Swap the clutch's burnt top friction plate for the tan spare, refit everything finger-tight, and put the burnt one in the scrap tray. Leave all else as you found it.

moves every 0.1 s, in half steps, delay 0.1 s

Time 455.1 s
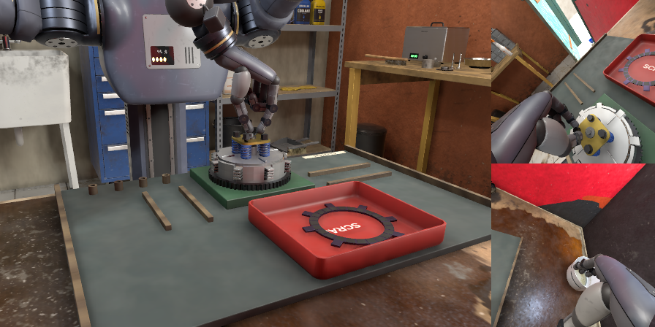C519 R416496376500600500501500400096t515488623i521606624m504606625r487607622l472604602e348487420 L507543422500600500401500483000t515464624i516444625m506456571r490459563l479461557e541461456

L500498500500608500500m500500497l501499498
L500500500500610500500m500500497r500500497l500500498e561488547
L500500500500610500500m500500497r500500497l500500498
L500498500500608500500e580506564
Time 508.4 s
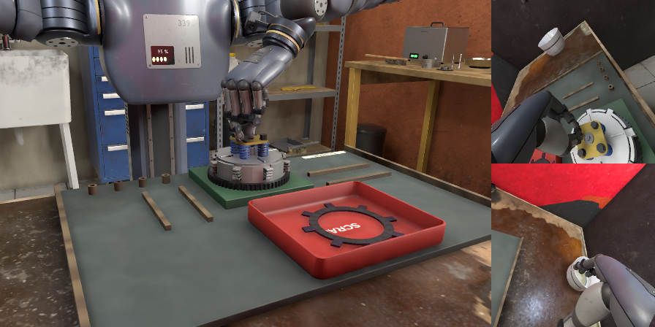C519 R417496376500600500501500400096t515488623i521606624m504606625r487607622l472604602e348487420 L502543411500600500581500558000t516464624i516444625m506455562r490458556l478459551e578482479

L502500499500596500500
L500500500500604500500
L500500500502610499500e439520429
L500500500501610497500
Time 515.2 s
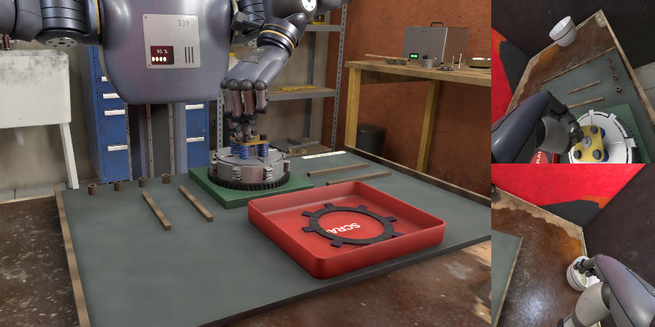C519 R416496376500600500501500400096t515488623i521606624m504606625r487607622l472604602e348487420 L502543411501600500566499575000t518462624i517446625m507455563r490457555l478458551e576473479

L505502496500578500500t494488495e506612472
L505502496500590500500
L505502496502600499500t491491497
L504502494502606499500t495492497
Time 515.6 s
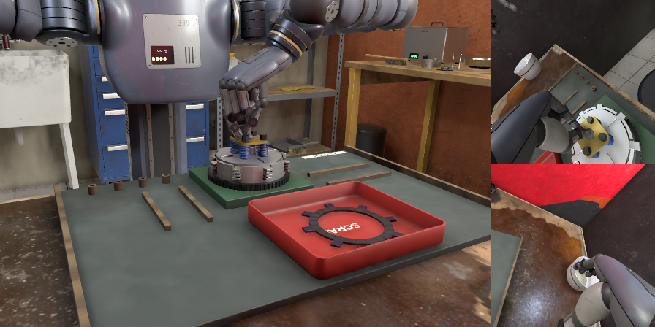C519 R416496376500600500501500400096t515488623i521606624m504606625r487607622l472604602e348487420 L502543412500600500598500520000t522457622i517447625m507455563r490457555l478458551e577494474

L503502492500608500500
L502502493500610500500e423506427
L502502493502610499500
L500502494501610497500e417488440
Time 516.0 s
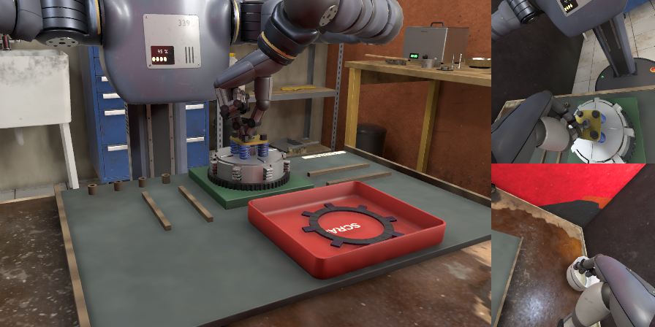C519 R417496376500600500501500400096t515488623i521606624m504606625r487607622l472604602e349487420 L502543412500600499582500443000t522454621i517447625m507455563r490457555l478458551e564499459

L498502494499610498500e419450450
L498502494499610498500e424430463
L498500494501608497500e425430471
L497500497502588499500
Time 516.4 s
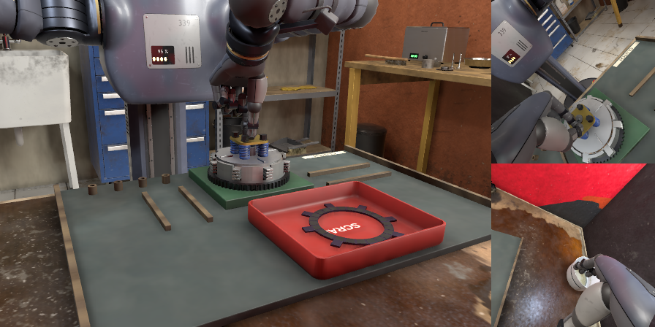C519 R417496376500600500501500400096t515488623i521606624m504606625r487607622l472604602e348487420 L503544411500600499513499401000t523454621i517446625m507455563r490457555l478458551e548491449

L495500498502510499500t493500500i500507497m500500502r500502502l501501502e486486497
L495498498500430500500t493509502i499498499m499501507r500501504l501503504
L495498498500396500500t492514503i498492500m500503508r500502509l501502505e547506523
L493496498500390500500t492516504i499493501m500501508r500501505
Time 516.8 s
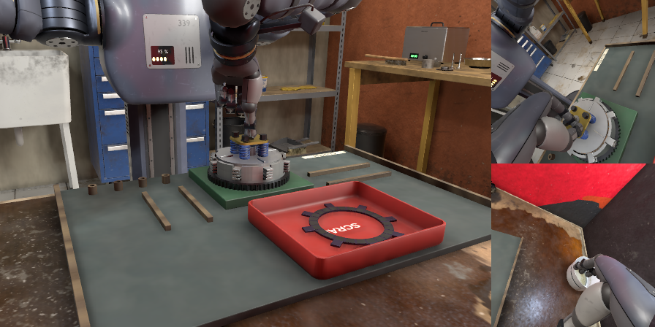C519 R417496376500600500501500400096t515488623i521606624m504606625r487607622l472604602e348487420 L503543411500600499501499400000t522454621i516445625m507455565r490458557l478459553e545486448

L493496498500388500500t493514503i499493501m500500505l500500502e570494544
L498496501501388502500i499497501r500500502l500500502
L503496501501388502500t500501500i500499500m499500502e575484561
L503498501501390502500t501498500i500501500m500500501
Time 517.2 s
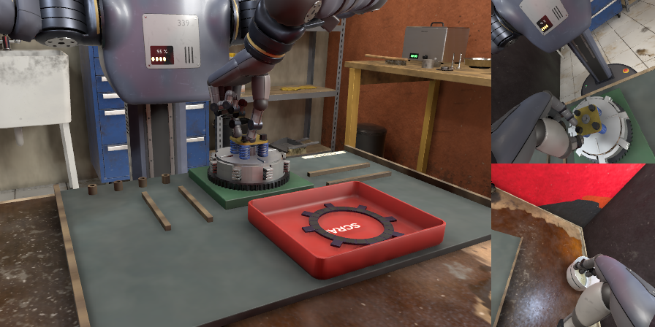C519 R416496376500600500500500400096t515488623i521606624m504606625r487607622l472604602e348487420 L502543411501600499567499426008t514470625i515437625m507457573r490459563l478460556e559485457

L500498500500390500500r500500502l500500502e559466572
L500498500500390500500
L500498500501394502500r500501501e524432564
L500498500499398503500l501500501
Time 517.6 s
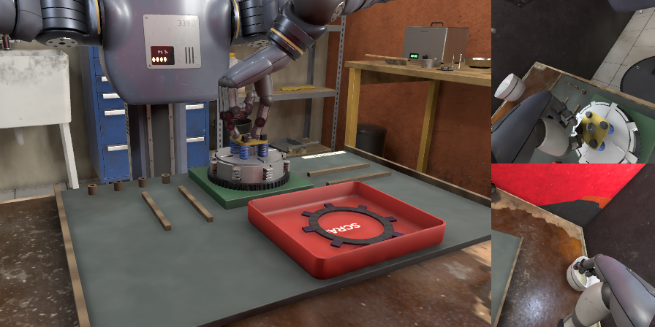C519 R417496376500600500501500400096t515488623i521606624m504606625r487607622l472604602e348487420 L502543411501600500600499500007t515469625i515438626m506457574r490459565l478460558e572478472

L500498500498408501500e457382533
L496500501500420500500
L497500499500428500500
L502498499498446501500e386400503
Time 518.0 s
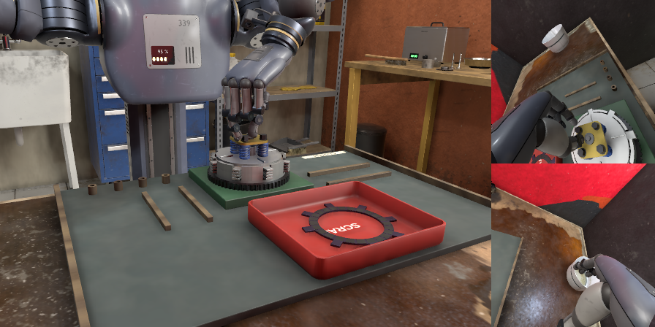C519 R417496376500600500501500400096t515488623i521606624m504606625r487607622l472604602e348487420 L502543411501600501574499567007t515469625i515438626m507457574r490460566l479460560e563453479

L503498501498466501500t500499499e441456503
L503500501501476502500e475484501
L502500499501476502500t502500500e487492499
L497500499500476500500t502501500
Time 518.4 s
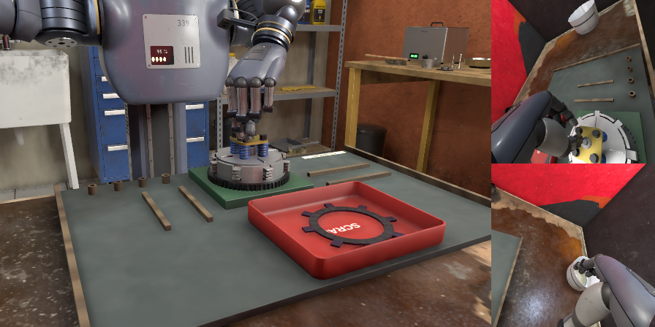C519 R417496376500600500501500400096t515488623i521606624m504606625r487607622l472604602e348487420 L503542411500600500545500589005t514467624i515438626m507457574r490460566l479460560e547439480

L496498500500478500500
L500500500500476500500t503502500
L502500499500476500500t501501500
L502500499500478500500
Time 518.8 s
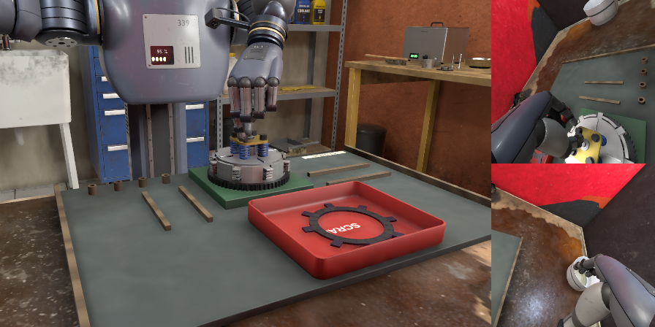C519 R416496376500600500501500400096t515488623i521606624m504606625r487607622l472604602e348487420 L502542411500600500528500596006t515468624i515438626m507457574r490460566l479460560e549441479

L499500498500464500500t499500501
L499500498500430500500
L500500500500402500500e485528454
L500500500500392500500e497556435
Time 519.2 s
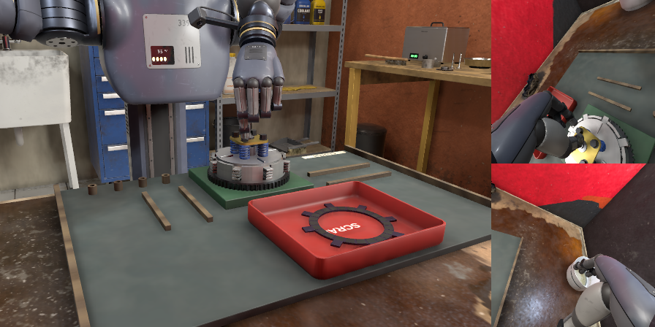C519 R417496376500600500501500400096t515488623i521606624m504606625r487607622l472604602e348487420 L503542410500600501495499600006t515468625i515438626m507457574r490460566l479460560e548442477

L500502500500390500500e495574425
L503504501500390500500e480574424
L501504502502392499500
L499504503502392499500
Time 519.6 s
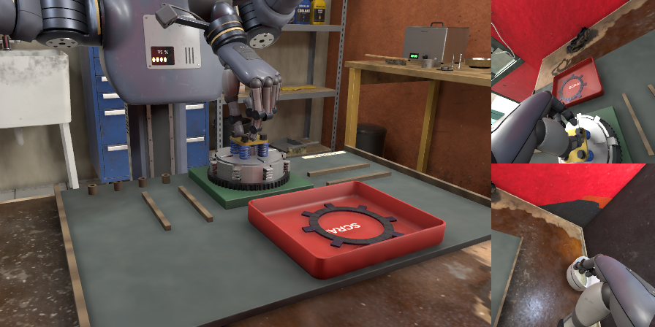C519 R417496376500600500501500400096t515488623i521606624m504606625r487607622l472604602e348487420 L503543410499600500423500564006t515468625i515438626m507457574r490460566l479460560e546456462

L499506503500390500500t500498499i500505500
L498504501500390500500
L500504500502408499500i500506500e465524475
L500502500502452499500t501500500i501506500
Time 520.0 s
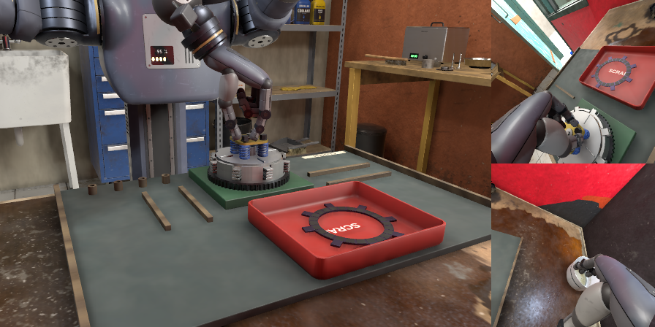C519 R416496376500600500501500400096t515488623i521606624m504606625r487607622l472604602e348487420 L503543411500600499401500486003t515467624i516441626m507457574r490460566l479460560e535463452

Li500503500
Lt501495499i501505498l500500499
Lt501490497i502510495m500500497r500500497l500500497
L500502500498516501500t500493498i501507497
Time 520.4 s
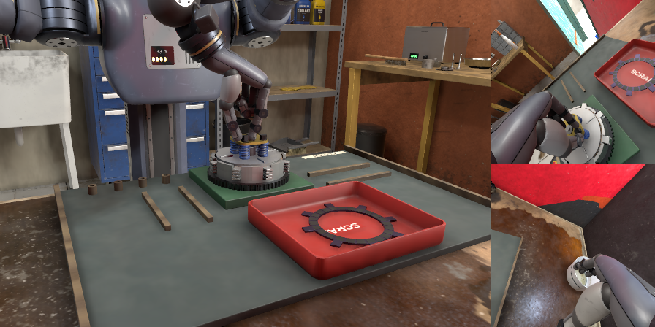C519 R417496376500600500501500400096t515488623i521606624m504606625r487607622l472604602e348487420 L503543411500600500406500465002t515468624i516444626m507457574r490460566l479460560e532464451

L499500498498560501500i501505498m500500497r500500497
L500500500500596500500m500500497r500500497l501499498
L500500500500608500500i501507498m500500497l501499498e545474534
L500500500500608500500t500493498i501509497m500500497r500500497l501499498
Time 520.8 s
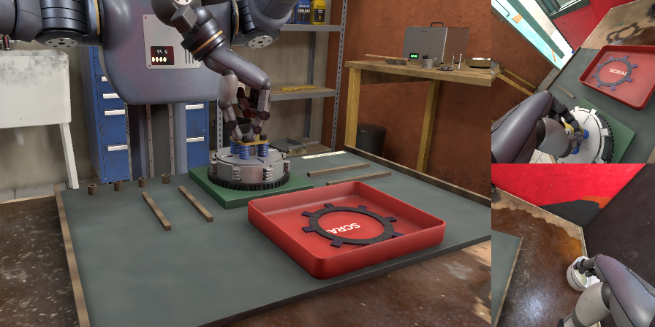C519 R416496376500600500501500400096t515488623i521606624m504606625r487607622l472604602e348487420 L503544411500600500400500505000t516466624i516444625m507457571r490460562l479460556e536462453

L500500500500608500500t500491497i501510496m500500497r500500497l500500498e568486545
L500500500500608500500t500490497i502511496m500500497l500500498
L500500500500608500500t500488496i502512495m500500497r500499497l500500498e586506557
L500500500500608500500m500500497l500499498
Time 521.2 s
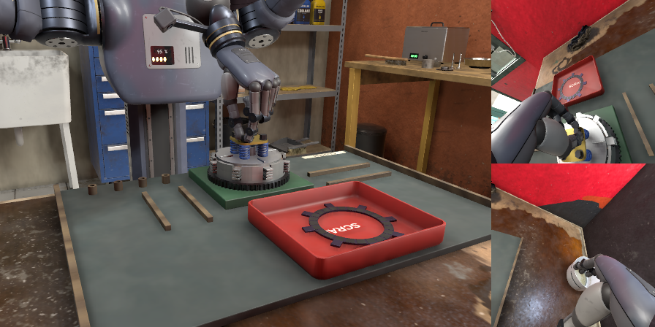C519 R417496376500600500501500400096t515488623i521606624m504606625r487607622l472604602e348487420 L503544410500600500437500577000t516465624i516445625m507456567r490460559l479459554e551459463

L501500502500606500500e579522562
L501500502501598502500m500499498r500499499l500499499e560514556
L503500501501580502500i502513495e535504542
L502500499500566500500
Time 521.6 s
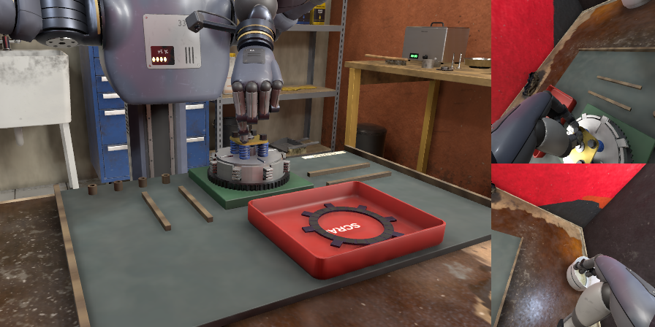C519 R417496376500600500501500400096t515488623i521606624m504606625r487607622l472604602e348487420 L502544411500600500511499599000t516464623i516444625m507456564r490459557l478458552e567462476

L502500499500560500500r500499499l500500499
L502500499501558502500e529536508
L502500499501558502500e539570502
L502502499500560500500e539594496
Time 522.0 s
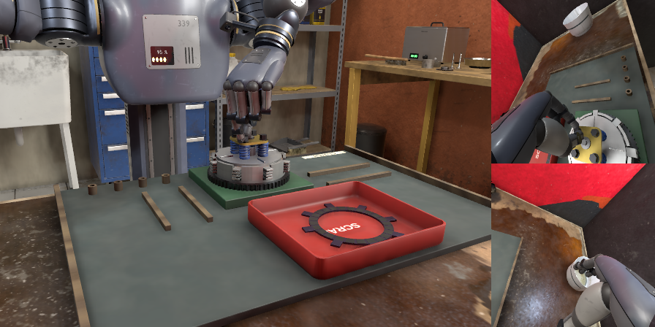C519 R416496376500600500501500400096t515488623i521606624m504606625r487607622l472604602e348487420 L502544411500600500556500583000t517464623i516444625m507455563r490458556l478458551e572466480

L500502500500562500500e527602487
L500502500500572500500e516610479
L502500499500584500500t498491498i502511496m500500499r499499500e495604464
L502502499500594500500t498493498i502510497
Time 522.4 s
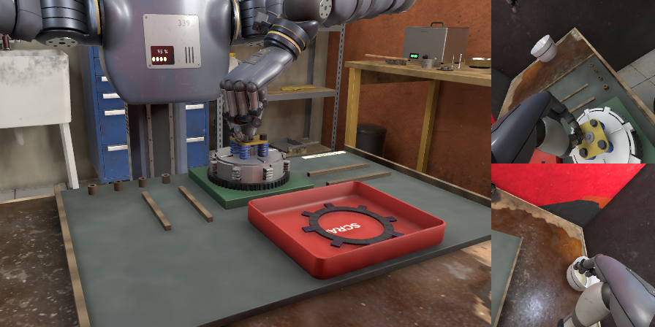C519 R417496376500600500501500400096t515488623i521606624m504606625r487607622l472604602e348487420 L502544411500600500588500547000t517464623i516444625m507455563r490458556l478458551e578488477

L502502499499604498500t498492498i502512496
L502500499499610498500t498490497i502514495
L501502502500610500500i503516493e430506428
L501502504501610497500t500489496i503516494
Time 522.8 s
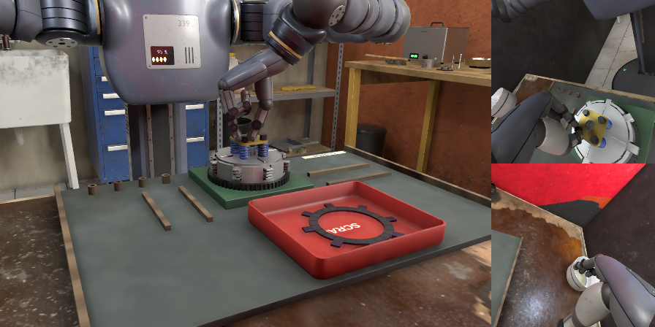C519 R416496376500600500501500400096t515488623i521606624m504606625r487607622l472604602e348487420 L502544410500600499596500473000t517464624i516442626m507455562r490457556l478458551e570500464

L505502509500612496500
L511500511500612496500t502491497i503516495e426470451
L514500510500610496500e427432461
R508496503 L520500507500610494500e432420472
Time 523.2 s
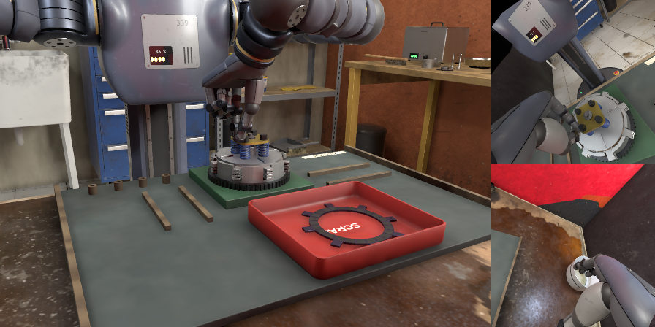C519 R416496375500600500500500400096t515488623i521606624m504606625r487607622l472604602e348487420 L500544410498600499544500410000t515457622i516447625m507455562r490457556l478458551e553498451

R508496503 L526500505499610492500t501493498i502512495e442432483
L522500502499560496500t501494498i502510496m500500501r500500501l500500501
L518500497499472496500t501500500i500503498m500500502r501502503l500500503
L512498493499410496500t502507502i499494500m500501507r500501505l501502506e538504516
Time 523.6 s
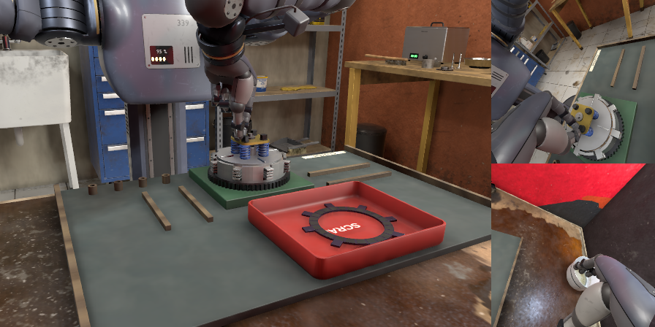C519 R416496376500600500501500400096t515488623i521606624m504606625r487607622l472604602e349487420 L501543412498600500478500403000t513459622i517448625m507455562r490457556l478458551e541485447

L513498495500390496500t503511502i499491500m499501510r500502505l501502507e556500528
R503498501 L512498498499388496500t505512503i499491501r500501504l501501503e568494538
L506498500499388498500t504508502i499493501m500500505r500500502l500500502e577492550
L500496500499388498500t502503501i500497500m500500502r500500502l500500502
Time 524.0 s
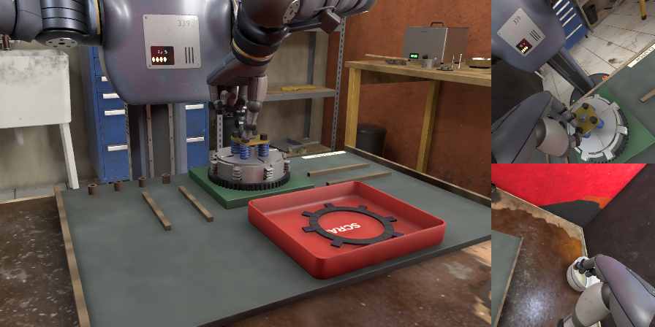C519 R417496376500600500501500400096t515488623i521606624m504606625r487607622l472604602e349487420 L502543411500600500549500413004t514467624i516440625m506456572r490459562l478460557e552486452

R496500501 L499496498499388498500t500499500i500500499r500500502l500500502e574480566
L501498497498388501500i500501500r500500502e569468574
L502498499498388501500r500500502l501501501
R503500501 L503498501498390501500t499499500e540444571
